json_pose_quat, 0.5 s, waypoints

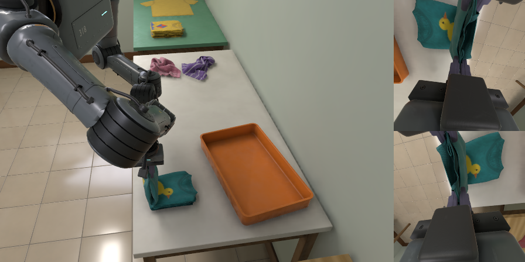R 230 -111 180, -10 15 -98, 94 34 -4, 9. L 192 -5 180, 2 -17 -98, -94 -34 4, 7. Base. Camera 507 -782 933, -13 76 -63, 98 18 0
{"right": {"position": [0.230, -0.111, 0.180], "rotation": [0.086, -0.572, -0.815, -0.034], "gripper": 0.009}, "left": {"position": [0.192, -0.005, 0.180], "rotation": [0.066, 0.816, -0.571, 0.058], "gripper": 0.007}, "base": [0.000, 0.000, 0.000]}

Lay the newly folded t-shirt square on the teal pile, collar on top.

{"right": {"position": [0.306, -0.083, 0.117], "rotation": [0.132, -0.575, -0.807, 0.035], "gripper": 0.004}, "left": {"position": [0.270, 0.023, 0.116], "rotation": [0.133, 0.818, -0.560, 0.012], "gripper": 0.005}}
